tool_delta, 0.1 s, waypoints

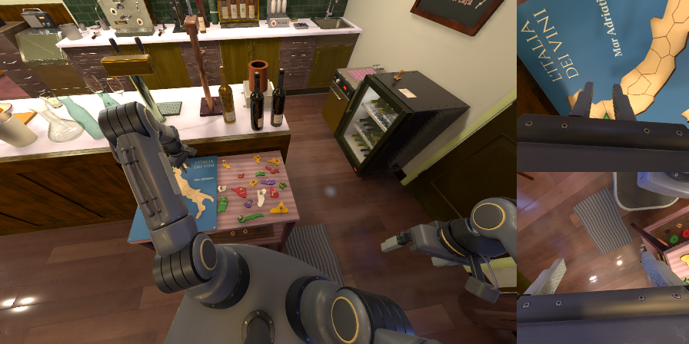R 391 479 89, 0 100 0, -96 0 28, 110. L -366 698 530, 0 100 1, -31 1 -95, 27. Base. Camera 766, 0 81 59, 100 0 0

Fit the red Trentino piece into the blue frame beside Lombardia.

R500500500500500500500 L540497500500500497500 B501500500
